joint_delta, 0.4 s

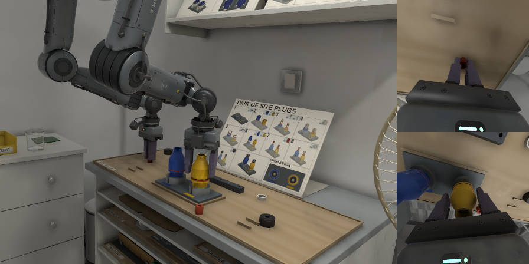R joints -18 -10 -24 96 68 -72 108, 268 -112 90, 0 0 -100, 43 -90 0, 63. L joints -11 5 -1 86 -17 -74 18, 344 252 35, 0 0 -100, -1 100 0, 17. Torso joints 705. Base. Camera -390 -792 398, 67 71 -20, 73 -68 6

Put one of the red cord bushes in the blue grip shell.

R503541467507463472462500 L500500500500500500500483 B500500500
